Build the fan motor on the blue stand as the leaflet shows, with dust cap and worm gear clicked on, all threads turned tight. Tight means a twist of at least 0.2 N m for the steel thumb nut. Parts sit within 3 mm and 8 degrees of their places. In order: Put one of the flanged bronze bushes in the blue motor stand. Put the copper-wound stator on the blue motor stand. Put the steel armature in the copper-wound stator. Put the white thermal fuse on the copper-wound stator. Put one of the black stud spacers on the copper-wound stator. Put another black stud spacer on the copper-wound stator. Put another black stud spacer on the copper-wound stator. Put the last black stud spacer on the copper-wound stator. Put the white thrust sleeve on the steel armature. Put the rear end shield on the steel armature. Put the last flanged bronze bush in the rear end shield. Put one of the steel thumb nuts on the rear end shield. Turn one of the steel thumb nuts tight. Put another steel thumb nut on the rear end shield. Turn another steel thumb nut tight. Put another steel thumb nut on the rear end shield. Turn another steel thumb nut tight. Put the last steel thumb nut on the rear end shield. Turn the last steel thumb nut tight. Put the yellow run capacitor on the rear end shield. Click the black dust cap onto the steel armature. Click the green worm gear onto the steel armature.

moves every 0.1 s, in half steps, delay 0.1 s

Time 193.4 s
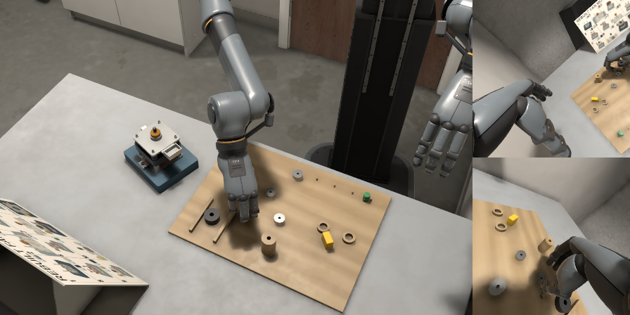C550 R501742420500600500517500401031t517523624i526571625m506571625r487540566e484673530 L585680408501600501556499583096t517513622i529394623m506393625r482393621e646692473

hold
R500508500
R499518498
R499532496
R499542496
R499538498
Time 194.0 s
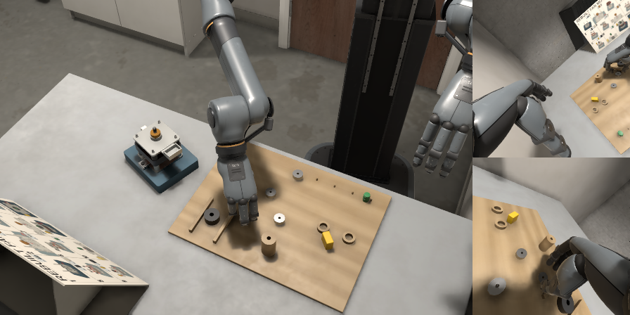C550 R500745420500600500517500401031t517523624i526571625m506571625r487540566e485675529 L585680408500600501556499583096t517513622i529394623m506393625r482393621e646692473

R500526500
R500512500
hold
R500498500
Rt500504500i500496500m500497500
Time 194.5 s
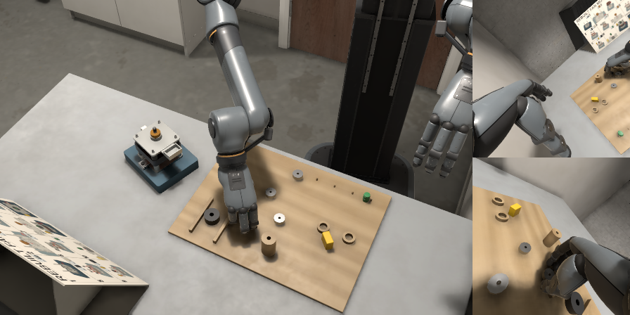C550 R500752419500600500517500401031t517523624i526571625m506571625r487540566e487677528 L585680408500600501556499583096t517513622i529394623m506393625r482393621e646692473

Rt500506500i499494500m500494500
Rt500506500i499494500
Rt500506500i499494500m500494500
Rt500503500i499494500m500494500
Rt500503499i500498499m500498499
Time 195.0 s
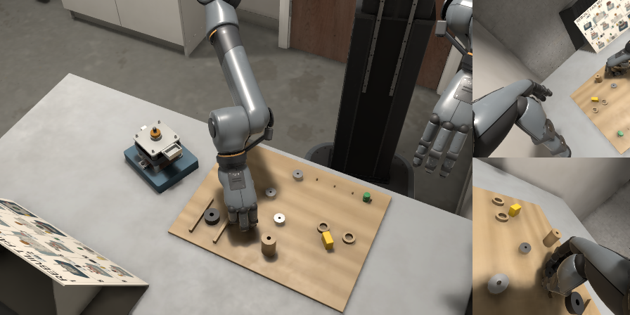C550 R500751419500600500517500401019t517529624i525564625m506564625r487540566e487677528 L585680408500600501556499583096t517513622i529394623m506393625r482393621e646692473

Rt501510497i500496498m500497498r500500499
Rt501517495i500494498m500495497r500500497
Rt501517495i499492498m500493497
Rm500492497r500500497
Rt502516495i499491497r500500497
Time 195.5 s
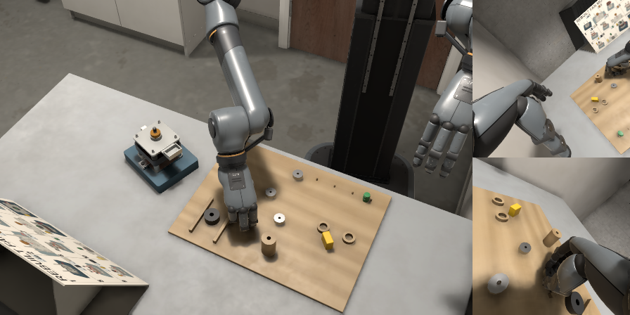C550 R500752419500600500517500401017t516531623i525564625m506564625r487540564e487677528 L585680408500600501556499583096t517513622i529394623m506393625r482393621e646692473

Rr500500497
Rr500500497
hold
Rr500501497
R500498500
R500486500
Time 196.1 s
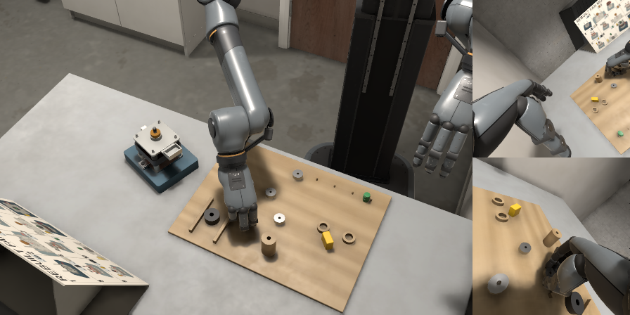C550 R500751419500600500517500401016t516531623i525563625m506564625r487541559e487677528 L585680408500600501556499583096t517513622i529394623m506393625r482393621e646692473

R498472501500498500500r500501499
R493462511500490500500
R485462517500480500500
R480464522500470500500
R479470523500464500500
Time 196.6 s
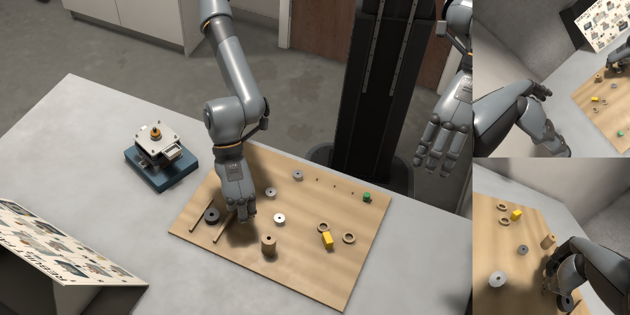C550 R499745421500600500522500402016t516531623i525563625m506564625r487542557e482671530 L585680408500600501556499583096t517513622i529394623m506393625r482393621e646692473

R477474525500460500500
R474476526502460499500
R474476528502462499500
R474476528500462500500t503516496r500501499
R476480529500460500500
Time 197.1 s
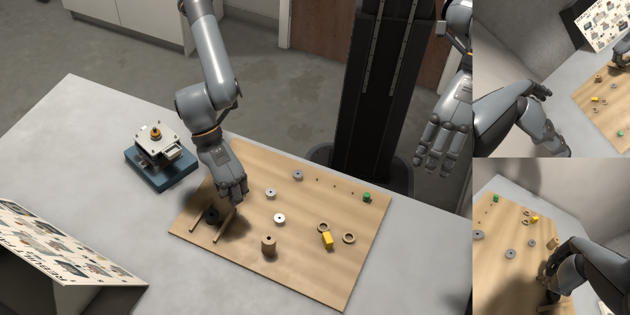C550 R492738428500600500556500417016t516531623i525563625m506564625r487542557e474657530 L585680408500600501556499583096t517513622i529394623m506393625r482393621e646692473

R476480529501460498500
R474480528501460498500
R474482528501462498500
R474484528502462501500
R473482530502460501500
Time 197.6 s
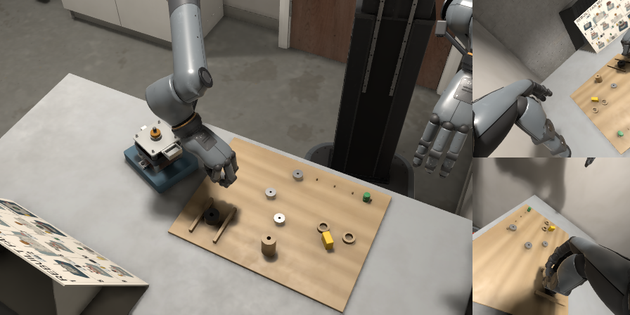C550 R485732436500600499582499443016t517530624i525563625m506564625r486543556e473654530 L585680408500600501556499583096t517513622i529394623m506393625r482393621e646692473

R473482530500460500500
R473484530500462500500
R474484528502462501500
R474482528502462501500
R476484529500462500500
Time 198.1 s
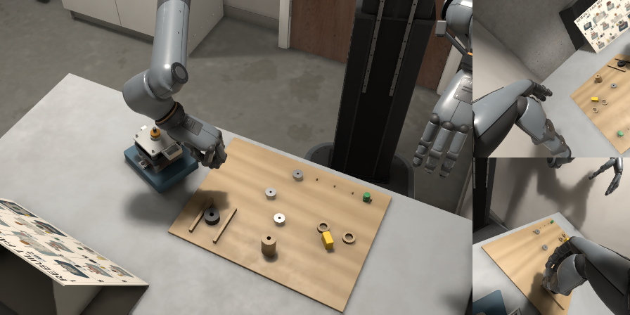C550 R478728444500600500597500476016t517530624i525563625m506564625r486543556e472652527 L585680408500600501556499583096t517513622i529394623m506393625r482393621e646692473

R473484530500462500500
R473484530502462501500
R473486530502462501500
R473490530500462500500e497488489
R473492532500462500500
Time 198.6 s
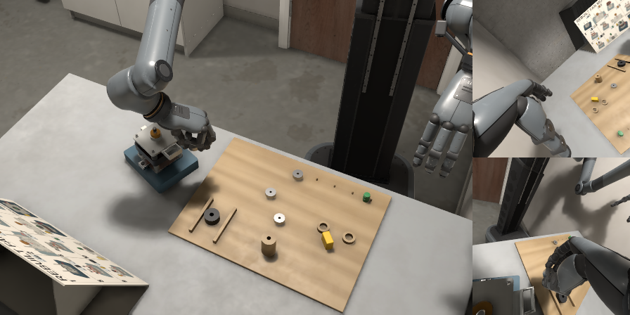C550 R470724452500600500599500512016t517530624i525563625m506564625r486543556e472650525 L585680408500600501556499583096t517513622i529394623m506393625r482393621e646692473

R471494532502462501500
R471498532502462501500
R473500532500466500500
R473502530500472500500
R479510523502482501500
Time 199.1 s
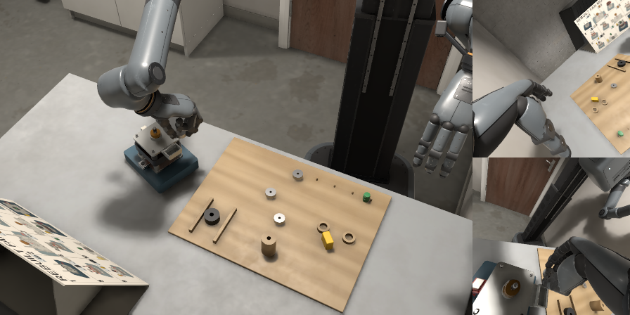C550 R462723460501600500589500545016t517530624i525563625m506564625r486543556e472648523 L585680408500600501556499583096t517513622i529394623m506393625r482393621e646692473

R488516515502492501500
R496512507500496500500
hold
R500500500499500502500
hold
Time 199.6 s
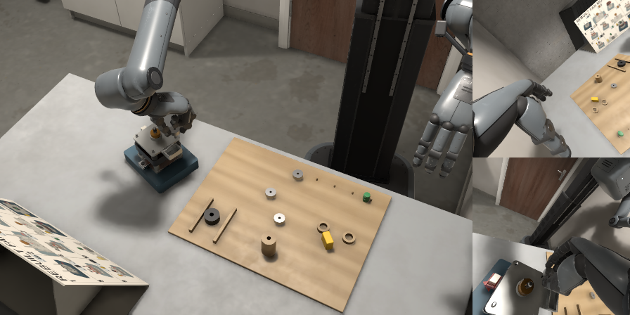C550 R459725464501600500584499554016t517530624i525563625m506564625r486543556e472649524 L585680408501600501556499583096t517513622i529394623m506393625r482393621e646692473

hold
R499502502
R499506504
R499508502
R500510500
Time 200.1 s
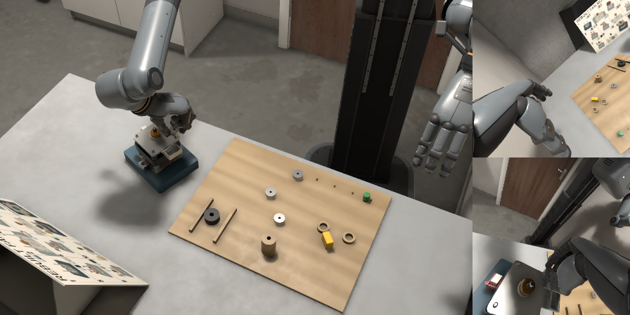C550 R459726464500600500585500553016t517530624i525563625m506564625r486543556e472649524 L585680408500600501556499583096t517513622i529394623m506393625r482393621e646692473

R500510500
R500510500
R500508500
hold
hold
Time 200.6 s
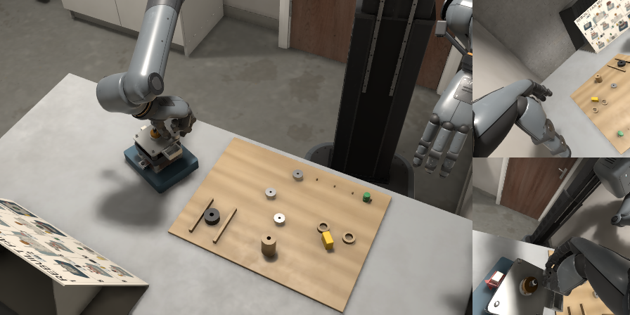C550 R459729464500600500585500553016t517530624i525563625m506564625r486543556e472651523 L585680408500600501556499583096t517513622i529394623m506393625r482393621e646692473

R499500502499534502500
R501500502500566500500
R501500502500570500500
R500500500500560500500e494482538
R500500500500558500500
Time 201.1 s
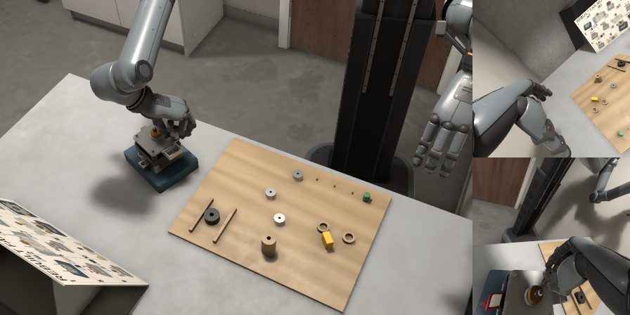C550 R459729464499600500599501515016t517530624i525563624m506564625r486543556e471649529 L585680408500600501556499583096t517513622i529394623m506393625r482393621e646692473

R500500500500556500500t503512497i500494499m500494498
R500500500498550499500t501504499i500498499m500498499
R499500502498540499500t500499500i500501500m500501500
R499500502500524500500t499499500m500501500
R500500500500506500500t500498500i500501500m500501500
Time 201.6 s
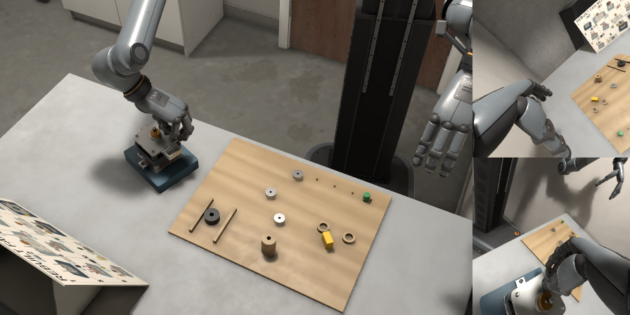C550 R459729465499600500596501471019t517529624i525564625m506565625r486543556e470644539 L585680408500600501556499583096t517513622i529394623m506393625r482393621e646692473

R501496498499490496500t500498500i500502500m500502500
R502490501500478494500t500494500i501506500m500505500r500499502
R506486500500472494500t500490500i501511500m500511500r500499505
R508484500500472494500t500486500i501515500m500514500r500499505
R508486500500474492500t500484499i502516500m500516499r500499505
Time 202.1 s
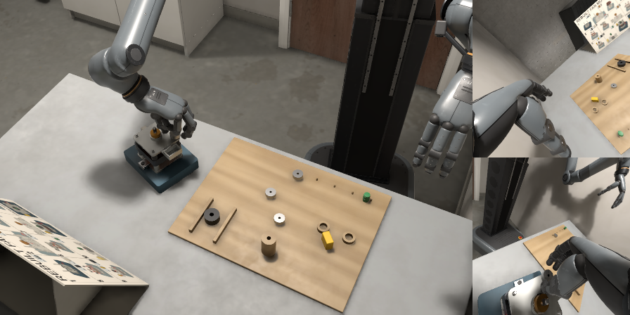C550 R460726465503600500599497485036t516521624i526573625m506574625r487542559e470645537 L585680408501600501556499583096t517513622i529394623m506393625r482393621e646692473

R508490500502474492500t500483499i502517500m500516499r500499505
R508492500502472494500i501511500r500499505e501504473
R508496500500472494500t500493500m500506500
R508496502500474494500
R508496502502474492500
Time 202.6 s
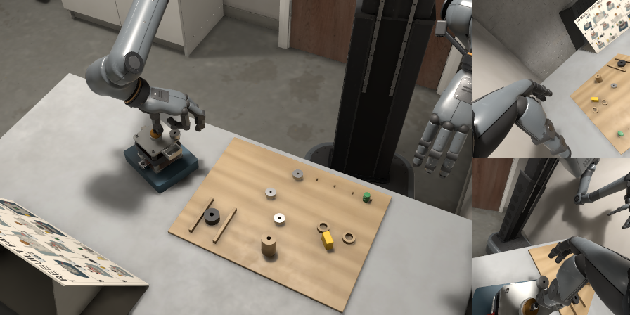C550 R462724465510599502599490510074t516502623i528592625m506592624r487540566e471648530 L585680408501600501556499583096t517513622i529394623m506393625r482393621e646692473

R508496500502474492500
R508498500500474494500
R508502500500472494500
R508506500502474494500
R506512500501484496500
